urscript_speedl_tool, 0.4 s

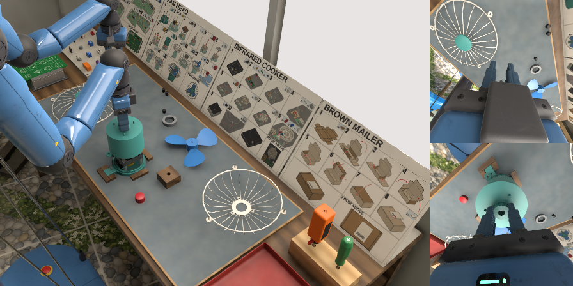R -251 937 1043, 0 100 0, -29 0 96, 30. L -322 922 1355, 0 100 -1, 100 0 -3, 24. Base. Camera 1131, 2 70 72, 100 -3 0

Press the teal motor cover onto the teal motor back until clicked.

speedl(in_tool([-0.001, 0.000, 0.024, 0.00, 0.00, 0.00]), a=5) # right
rq_move(255) # right
speedl(in_tool([0.000, 0.000, 0.000, 0.00, 0.00, 0.00]), a=5) # left
rq_move(189) # left
set_base([0.000, 0.000, 0.000])
